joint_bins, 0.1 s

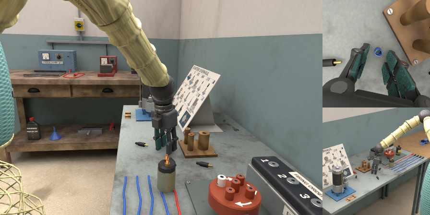R joints 146 52 9 113 -72 -44 17, 663 -451 23, 14 4 -99, 27 -96 0, 39. Torso joints 565. Base. Camera 242 -1064 392, 52 81 -29, 85 -53 3

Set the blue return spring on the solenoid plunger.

128 128 128 128 128 128 128 0 128 128 128 128
